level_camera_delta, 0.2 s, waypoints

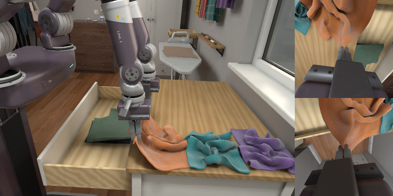R -23 401 552, 7 100 1, 100 -7 -5, 7. L 16 402 765, 5 100 -1, -99 6 15, 3. Base. Camera 680, 1 43 90, 100 -3 0

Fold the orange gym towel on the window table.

R502473490499501501499 L495474512500497501497 B500500500
